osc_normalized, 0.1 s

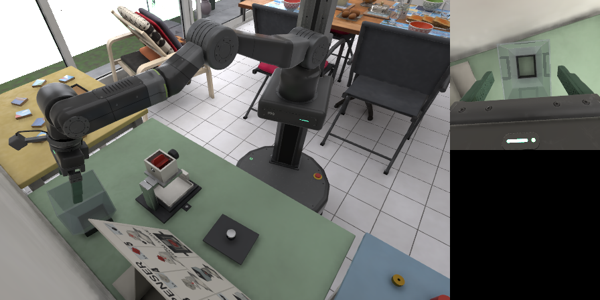R 772 -459 189, 27 -15 -95, -50 -87 0, 110. Camera 1022 73 724, -66 -27 -70, -36 93 -1

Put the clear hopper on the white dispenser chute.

[0.001, -0.005, -0.033, 0.000, 0.000, 0.000, -0.99]
